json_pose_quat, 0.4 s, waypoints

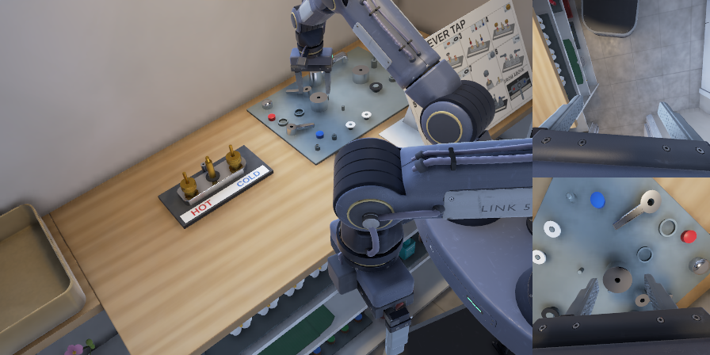R 153 -701 83, 0 0 -100, 84 -54 0, 66. L 427 127 382, 0 0 -100, 0 100 0, 110. Base. Camera 591 428 974, -15 -69 -71, -93 35 -14
{"right": {"position": [0.153, -0.701, 0.083], "rotation": [0.001, -0.876, -0.482, -0.002], "gripper": 0.066}, "left": {"position": [0.427, 0.127, 0.382], "rotation": [0.001, 0.000, -1.000, 0.000], "gripper": 0.110}, "base": [0.000, 0.000, 0.000]}

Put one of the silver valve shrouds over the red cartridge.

{"right": {"position": [0.141, -0.707, 0.063], "rotation": [0.002, -0.870, -0.493, -0.001]}, "left": {"rotation": [0.000, 0.000, -1.000, 0.000]}}
